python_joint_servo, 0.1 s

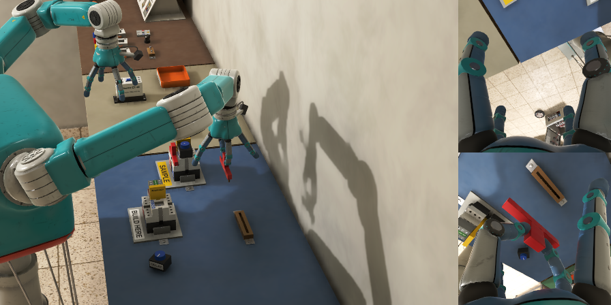R joints 108 44 -103 78 -63 76 -23, 535 -175 213, 1 -1 -100, -33 -94 1, 17, tips 0 -16 120, 81 0 120, 0 14 120, -79 0 121. L joints 90 64 -60 112 -72 101 -20, 398 217 293, 0 0 -100, 0 -100 0, 126, tips 0 73 123, 73 0 123, 0 -73 123, -73 0 123. Torso joints 491. Base. Camera -299 -1539 1162, 46 74 -50, 85 -53 0
right.servo_j([1.883, 0.773, -1.794, 1.357, -1.108, 1.329, -0.402])
right.gripper.move(0.017)
right.move_thumb(0.000, -0.016, 0.120)
right.move_index(0.081, 0.000, 0.120)
right.move_middle(0.000, 0.014, 0.120)
right.move_ring(-0.079, 0.000, 0.121)
left.servo_j([1.570, 1.112, -1.044, 1.954, -1.259, 1.770, -0.341])
left.gripper.move(0.126)
left.move_thumb(0.000, 0.073, 0.123)
left.move_index(0.073, 0.000, 0.123)
left.move_middle(0.000, -0.073, 0.123)
left.move_ring(-0.073, 0.000, 0.123)
torso.move(0.491)
base.move(0.000, 0.000, 0.000)

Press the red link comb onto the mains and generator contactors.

right.servo_j([1.969, 0.799, -1.781, 1.547, -1.085, 1.316, -0.236])
right.gripper.move(0.002)
right.move_thumb(0.000, 0.010, 0.101)
right.move_index(0.086, 0.000, 0.117)
right.move_middle(0.000, -0.020, 0.090)
left.servo_j([1.571, 1.112, -1.043, 1.954, -1.258, 1.771, -0.341])
